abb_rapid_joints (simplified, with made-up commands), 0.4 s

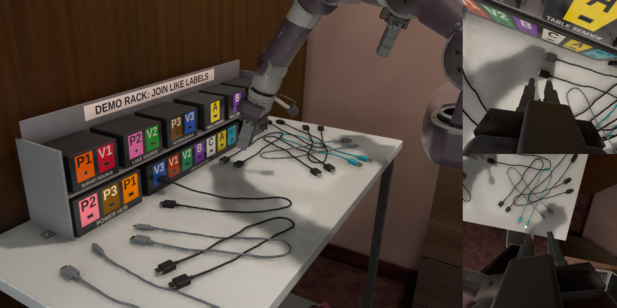R joints 32 -8 18 128 24 35 -72, 332 -299 294, 27 11 -96, 34 -94 -1, 30. L joints -22 54 20 68 -22 24 48, 581 20 76, 30 5 -95, 13 -99 -1, 22. Torso joints 839. Base. Camera 38 977 490, 48 -79 -38, -85 -52 1
T_ROB_R: MoveAbsJ [32.3,-8.1,18.1,127.6,24.5,34.5,-71.6], v10, fine, tool0;
T_ROB_R: g_MoveTo 30.0;
T_ROB_L: MoveAbsJ [-21.6,54.3,19.7,67.7,-22.0,24.2,48.0], v10, fine, tool0;
T_ROB_L: g_MoveTo 22.1;
Set_torso [839.2];
Set_base [0.0,0.0,0.0];

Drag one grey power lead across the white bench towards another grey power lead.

T_ROB_R: MoveAbsJ [32.3,-8.1,18.1,127.6,24.6,34.5,-71.7], v10, fine, tool0;
T_ROB_L: MoveAbsJ [-29.5,64.9,14.4,56.2,-16.6,33.9,53.0], v300, fine, tool0;
Set_base [-0.1,0.0,0.0];
